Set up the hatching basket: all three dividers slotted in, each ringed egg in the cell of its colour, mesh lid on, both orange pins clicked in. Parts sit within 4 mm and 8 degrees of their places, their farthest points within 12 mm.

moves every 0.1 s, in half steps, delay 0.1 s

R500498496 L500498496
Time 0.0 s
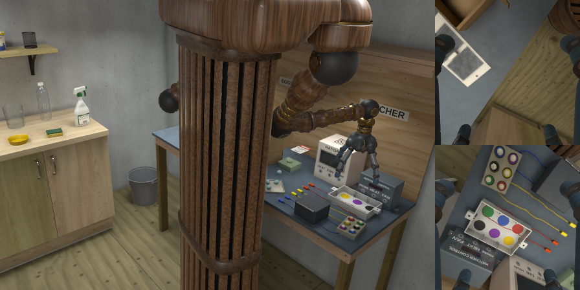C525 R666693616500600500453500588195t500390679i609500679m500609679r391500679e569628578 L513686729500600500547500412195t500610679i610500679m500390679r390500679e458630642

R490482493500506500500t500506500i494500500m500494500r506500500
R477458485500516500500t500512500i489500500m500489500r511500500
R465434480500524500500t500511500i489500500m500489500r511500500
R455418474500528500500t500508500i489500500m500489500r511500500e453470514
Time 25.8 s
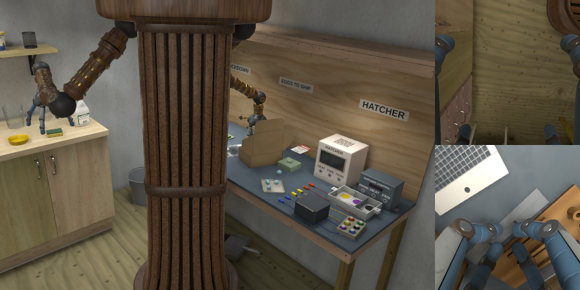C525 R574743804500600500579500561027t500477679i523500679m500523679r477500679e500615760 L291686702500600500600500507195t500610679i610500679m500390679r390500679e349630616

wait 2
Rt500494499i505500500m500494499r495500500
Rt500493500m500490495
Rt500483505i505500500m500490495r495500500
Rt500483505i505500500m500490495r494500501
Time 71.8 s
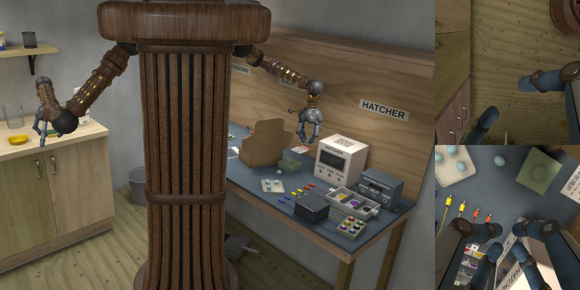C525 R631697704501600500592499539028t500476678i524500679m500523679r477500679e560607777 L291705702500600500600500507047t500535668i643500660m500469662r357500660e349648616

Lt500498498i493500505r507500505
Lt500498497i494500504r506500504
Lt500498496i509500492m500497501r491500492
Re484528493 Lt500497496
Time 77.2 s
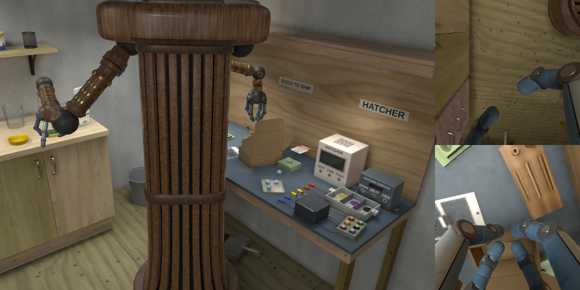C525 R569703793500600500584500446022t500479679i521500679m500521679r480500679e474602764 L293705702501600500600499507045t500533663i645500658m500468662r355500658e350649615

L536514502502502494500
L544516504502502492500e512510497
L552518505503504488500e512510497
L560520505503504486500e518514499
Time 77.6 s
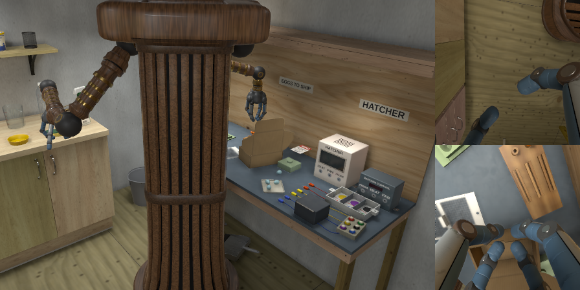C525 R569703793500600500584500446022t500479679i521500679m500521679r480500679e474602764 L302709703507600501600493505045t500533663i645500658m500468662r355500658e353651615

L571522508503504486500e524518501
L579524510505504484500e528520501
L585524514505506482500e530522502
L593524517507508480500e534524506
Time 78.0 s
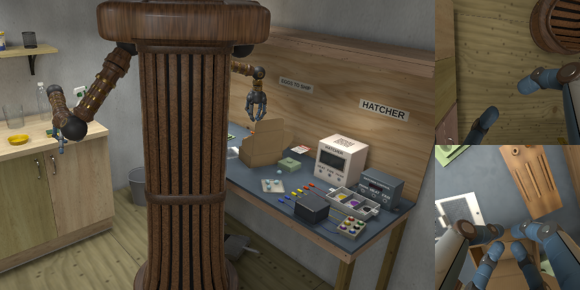C525 R569703793500600500584500446022t500479679i521500679m500521679r480500679e474602764 L317714705518598504598482502045t500533663i645500658m500468662r355500658e359655614

L601524521507508478500e537526510
L605524525507508478500
L610524531509508478500
L614522534509510476500
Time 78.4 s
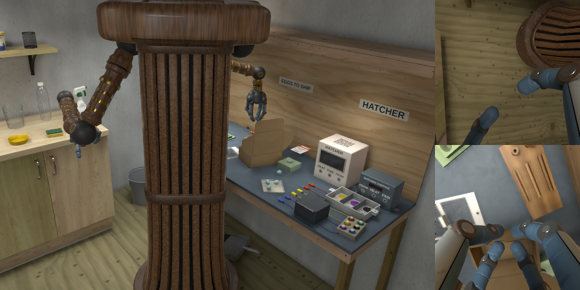C525 R569703793500600500584500446022t500479679i521500679m500521679r480500679e474602764 L340720711533594508594467494045t500533663i645500658m500468662r355500658e368660615

L618520538509510476500
L622516544511512475500e550534532
L625512550513512475500e554538537
L627508556513514475500e552536543
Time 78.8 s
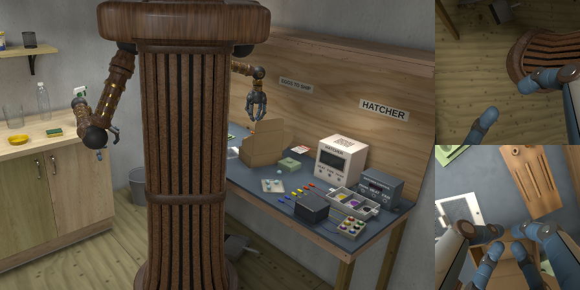C525 R569702793500600500584500446022t500479679i521500679m500521679r480500679e474602764 L366724721550586512586452483045t500533663i645500658m500468662r355500658e378667619

L627502560515514475500e550534548
L627498564515516477500e551532552
L628494568515516477500e551530558
L628488572517516479500e549528562
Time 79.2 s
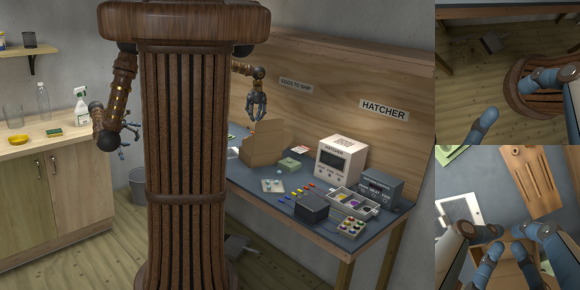C525 R569703793500600500584500446022t500479679i521500679m500521679r480500679e474602764 L394724735565574514574441469045t500533663i645500658m500468662r355500658e389674628

L626484574517518481500e547526564
L622482574517518483500e546524570
L620480574519518485500e544520572
L618476574519520487500e540518574
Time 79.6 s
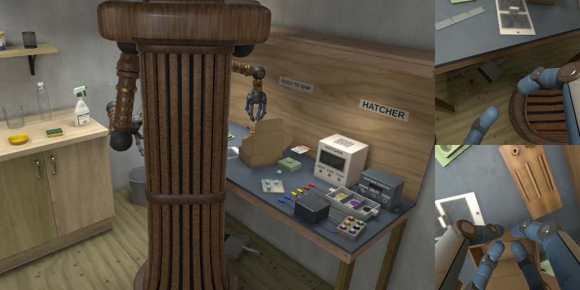C525 R569703793500600500584500446022t500479679i521500679m500521679r480500679e474602764 L422721752577563513560436452045t500533663i645500658m500468662r355500658e399679642

L616472574519520487500e536514578
L616468572519520489500e534510580
L614466570520522493500e532506582
L612462569522522495500e530502585
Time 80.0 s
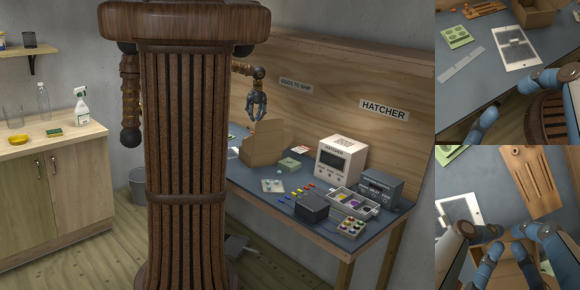C525 R569703793500600500584500446022t500479679i521500679m500521679r480500679e474602764 L447714768584554508545440434045t500533663i645500658m500468662r355500658e407682658

L609456565522522495500
L607452559522524497500
L607448553524524497500
L606444547524524499500e516488583
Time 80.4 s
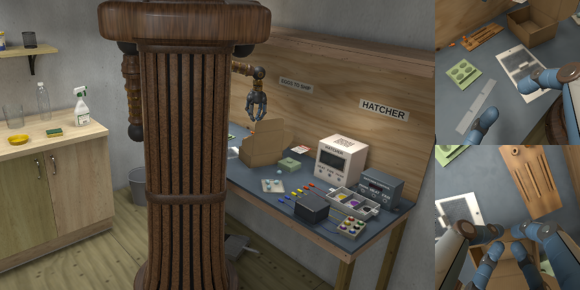C525 R569703793500600500584500446022t500479679i521500679m500521679r480500679e474602764 L471705783586551501530451418045t500533663i645500658m500468662r355500658e413682676

L604444537524526501500e512484583
L600444531524528503500e508480586
L595448523522528503500e508478582
L587454516522526505500e506476576
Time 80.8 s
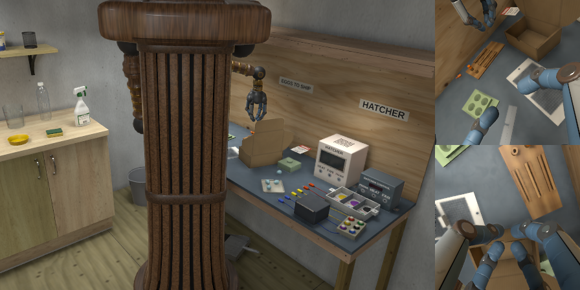C525 R569703793500600500584500446022t500479679i521500679m500521679r480500679e474602763 L494693791585553492512467406045t500533663i645500658m500468662r355500658e416679693

L581458510522526505500e504474572
L570464506522524507500e502472572
L562470503520524509500e498470570
L556478501521524511500e495468568
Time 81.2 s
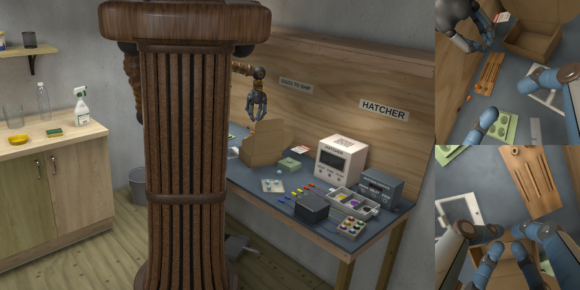C525 R569703793500600500584500446022t500479679i521500679m500521679r480500679e474602763 L510685793579559485494483402045t500533663i645500658m500468662r355500658e417674709

L546486500521524511500e495466566
L538492498519522513500e493464562
L530498499519522513500e491462561
L522504499519522515500e489462559
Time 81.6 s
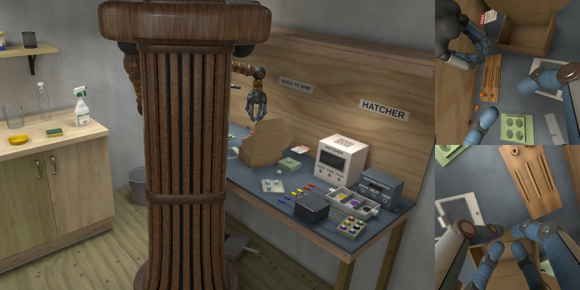C525 R569703793500600500584500446022t500479679i521500679m500521679r480500679e474602763 L520683794569569481477496403045t500533663i645500658m500468662r355500658e416667723

L512512501517520515500e487462557
L506516502515518517500e487460553
L496520504515516517500e484460549
L490524504515516517500e484460547
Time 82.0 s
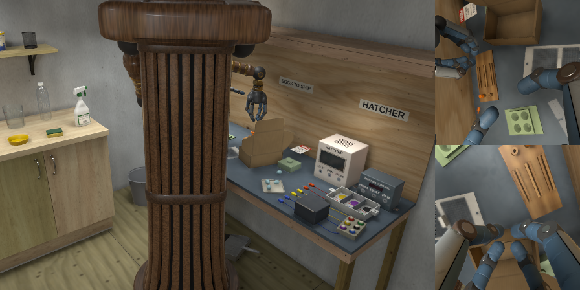C525 R569703793500600500584500446022t500479679i521500679m500521679r480500679e474602763 L522687794557580480463503407045t500533663i645500658m500468662r355500658e413659734

L484526507513516519500e484460545
L478528509513514519500e486460543
L473530513511512519500e486462539
L469532514511510519500e486464535
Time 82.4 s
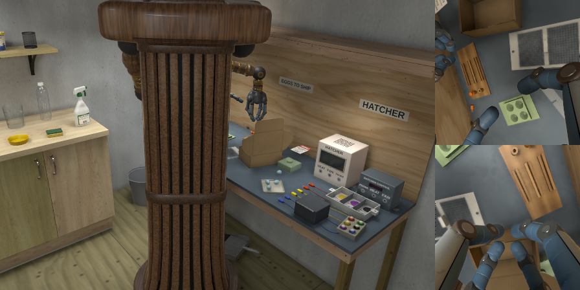C525 R569703793500600500584500446022t500479679i521500679m500521679r480500679e474602763 L518694797543589483452506413045t500533663i645500658m500468662r355500658e409651743

L465530514511508519500e486464533
L461530516509506520500e486464531
L461530518507504520500e489466529
L461530518507502518500e491470524
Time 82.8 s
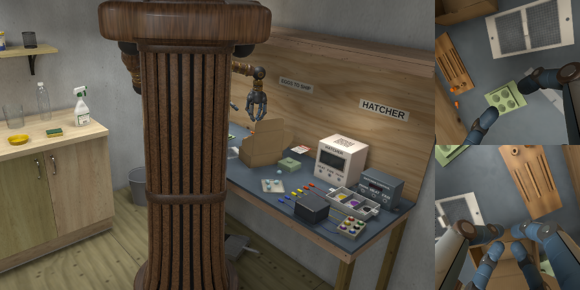C525 R569703793500600500584500446022t500479679i521500679m500521679r480500679e474602763 L510702801528595487446505416045t500533663i645500658m500468662r355500658e405644749

L459526518509500518500e489470523
L457524518507498518500e491472520
L459522516507498516500e493474518
L461520516507498516500e495476516
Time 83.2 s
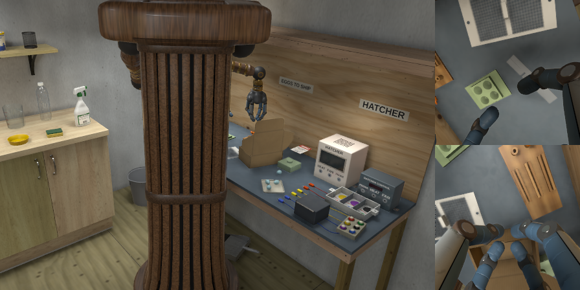C525 R569703793500600500584500446022t500479679i521500679m500521679r480500679e474602764 L501708805516599492446502416045t500533663i645500658m500468662r355500658e402638754

L463518516507498514500e497478514
L465514516505498512500e497480512
L469512514504498510500e497484512
L474510509504498510500e499486510
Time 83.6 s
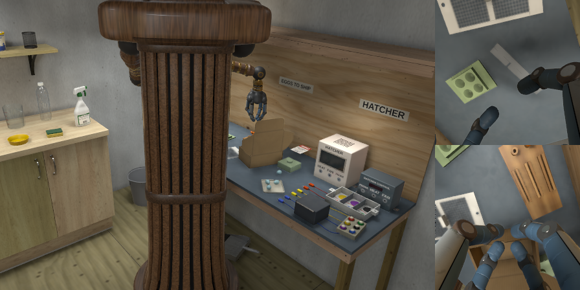C525 R569703793500600500584500446022t500479679i521500679m500521679r480500679e474601763 L492712809506600497447500415045t500533663i645500658m500468662r355500658e400634757

L478506507504498508500e500488508
L482504507502498506500e500488506
L486504505502498504500e502492506
L492502500
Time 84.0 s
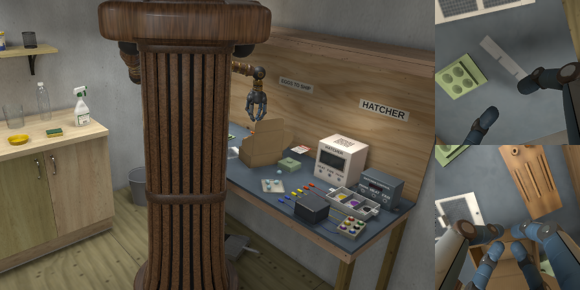C525 R569703793500600500584500446022t500479679i521500679m500521679r480500679e474602763 L488714812501600499448500414045t500533663i645500658m500468662r355500658e399631758

hold
L498498498
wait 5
L498498498
hold
hold
L500502496t500501500
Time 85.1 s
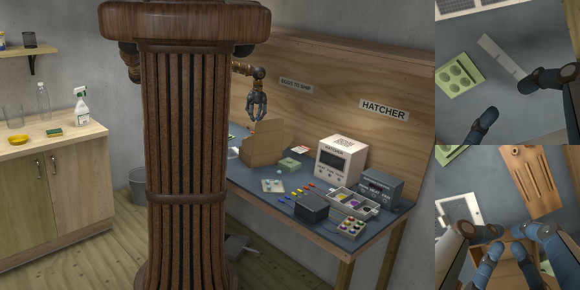C525 R569703793500600500584500446022t500479679i521500679m500521679r480500679e474602764 L487714812500600500448500414045t500533663i645500658m500468662r355500658e398631758

L498524496t500500499m500501500
L498550498t500497498i497500503m500505497r503500503
L498564498t500499500i501500500m500501500r499500500
L498566496t500498499i497500503m500505498r503500503e522518491
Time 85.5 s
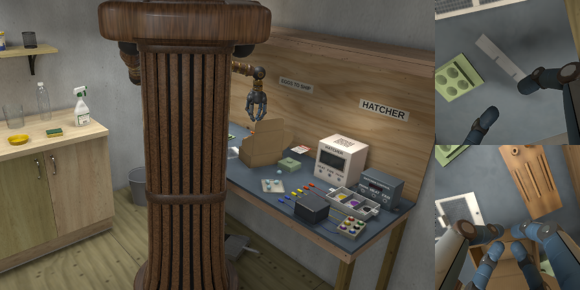C525 R569703793500600500584500446022t500479679i521500679m500521679r480500679e474602764 L487720812500600500448500414044t500532662i645500658m500469662r355500658e399633757

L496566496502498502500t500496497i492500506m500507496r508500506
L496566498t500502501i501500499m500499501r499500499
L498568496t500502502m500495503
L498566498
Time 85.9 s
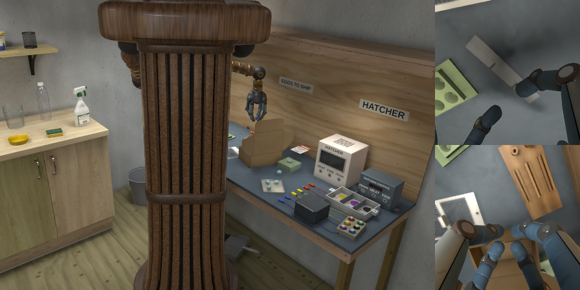C525 R569703793500600500584500446022t500479679i521500679m500521679r480500679e474602763 L486735812499600499449499414036t500529661i640500662m500474659r360500662e404638754

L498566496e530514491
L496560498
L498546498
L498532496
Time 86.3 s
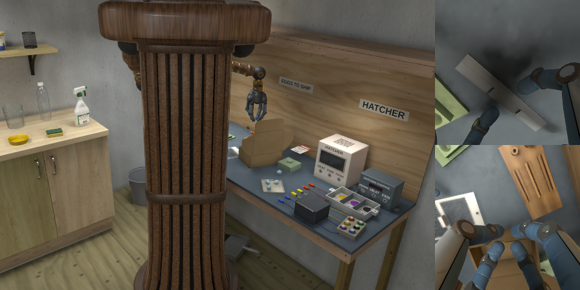C525 R569703793500600500584500446022t500479679i521500679m500521679r480500679e474602763 L486750812499600500449499414044t500532663i646500658m500469663r354500658e410641752

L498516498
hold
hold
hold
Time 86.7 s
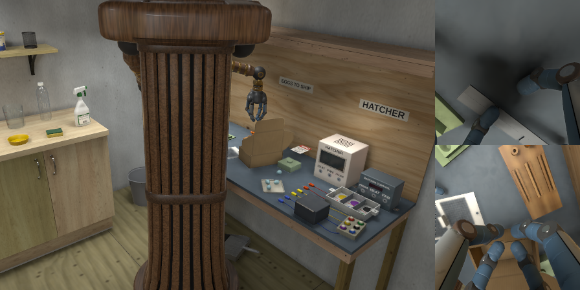C525 R569703793500600500584500446022t500479679i521500679m500521679r480500679e474602763 L486755812499600500449500414044t500532663i646500658m500469663r354500658e412643751

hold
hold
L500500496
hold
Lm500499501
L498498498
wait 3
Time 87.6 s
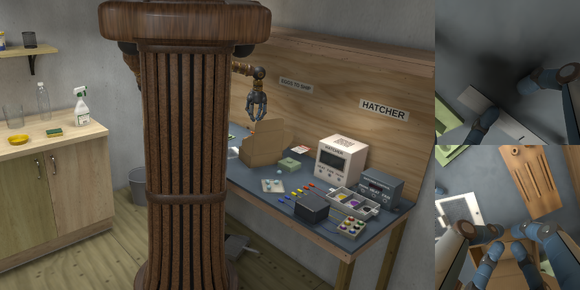C525 R569703793500600500584500446022t500479679i521500679m500521679r480500679e474602763 L486755812500600500449500414044t500532663i646500658m500469663r354500658e412643751

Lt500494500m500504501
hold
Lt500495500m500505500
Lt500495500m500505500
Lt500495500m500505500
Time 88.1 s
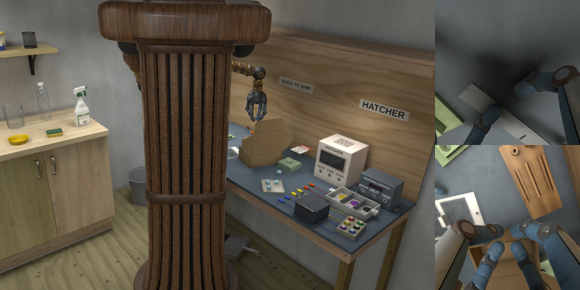C525 R569703793500600500584500446022t500479679i521500679m500521679r480500679e474602763 L486755812500600500449500414033t500526663i646500658m500474663r354500658e412643751

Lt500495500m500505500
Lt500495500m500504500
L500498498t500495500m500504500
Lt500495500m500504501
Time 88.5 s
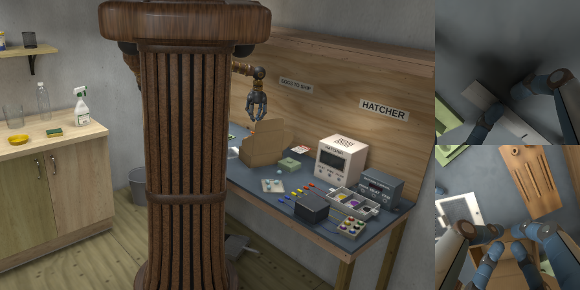C525 R569703793500600500584500446022t500479679i521500679m500521679r480500679e474602763 L486755812499600500449500414020t500519663i646500658m500480662r354500658e412643751

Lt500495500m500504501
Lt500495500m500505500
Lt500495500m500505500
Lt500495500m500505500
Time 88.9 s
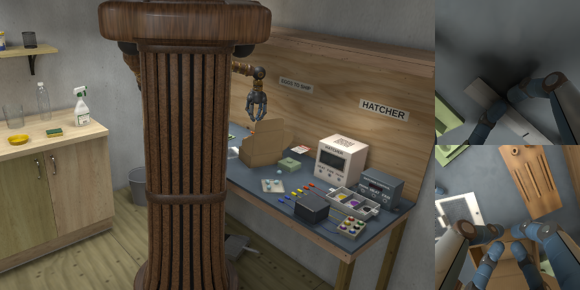C525 R569703793500600500584500446022t500479679i521500679m500521679r480500679e474602763 L486755812499600500449500414008t500513663i646500658m500485663r354500658e412643751

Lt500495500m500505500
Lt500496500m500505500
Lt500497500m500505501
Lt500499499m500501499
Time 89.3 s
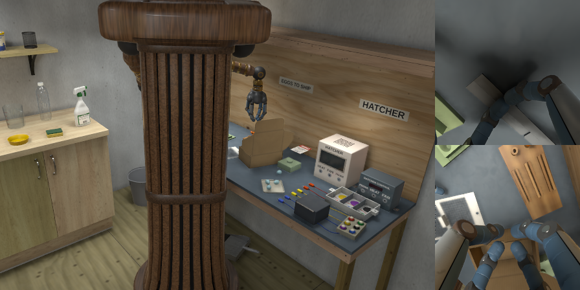C525 R569703793500600500584500446022t500479679i521500679m500521679r480500679e474602763 L486755812499600500449500414000t500507664i646500658m500491663r354500658e412643751

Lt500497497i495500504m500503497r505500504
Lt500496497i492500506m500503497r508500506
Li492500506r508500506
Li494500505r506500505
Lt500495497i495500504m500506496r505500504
